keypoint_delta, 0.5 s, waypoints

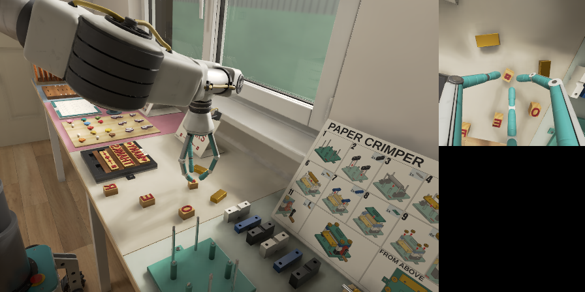R -30 446 699, 0 100 0, 38 0 -93, 33, tips 0 -34 199, 15 9 199, -15 9 199. Base. Camera 495, 4 44 90, 100 -9 0

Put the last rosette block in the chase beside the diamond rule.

R499522499503501495500501504t500500500i501500500m499500500 B500501500
